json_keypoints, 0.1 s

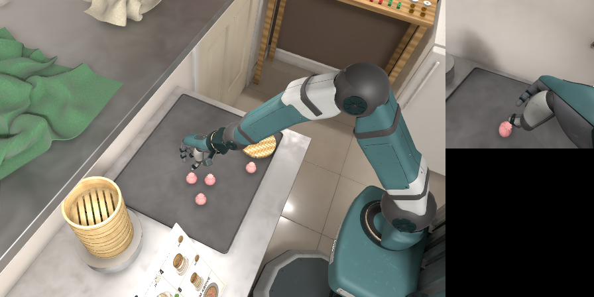R 631 51 114, 10 25 -96, 96 -29 2, 11, tips 15 28 124, 15 65 125, 6 43 74. Base. Camera 300 545 1016, 24 -54 -81, -87 -49 7
{"arm": {"points": [618.7, 20.3, 229.6, 616.0, 55.2, 113.7, 645.9, 46.1, 114.5], "thumb": [15.0, 28.1, 124.3], "index": [15.0, 65.4, 125.4], "middle": [6.3, 43.2, 73.5]}, "base": [0.0, 0.0, 0.000]}

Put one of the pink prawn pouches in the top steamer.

{"arm": {"points": [610.2, 7.2, 203.0, 607.3, 40.4, 86.5, 638.9, 30.6, 87.7], "thumb": [14.7, 27.3, 124.5], "index": [14.7, 66.9, 125.7], "middle": [6.3, 43.3, 73.8]}, "base": [0.1, 0.0, 0.000]}
